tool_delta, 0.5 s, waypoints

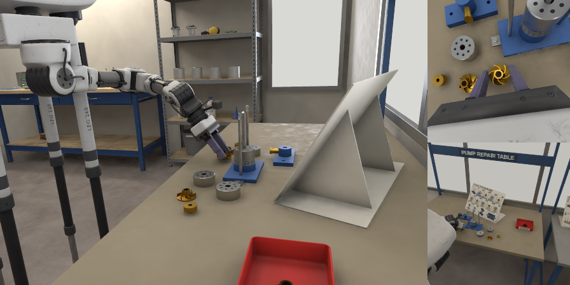R 18 295 951, 56 82 -16, -28 0 -96, 45. Base. Camera 322, -1 26 96, 100 5 0

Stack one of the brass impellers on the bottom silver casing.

R603514375500500500489 B500500500
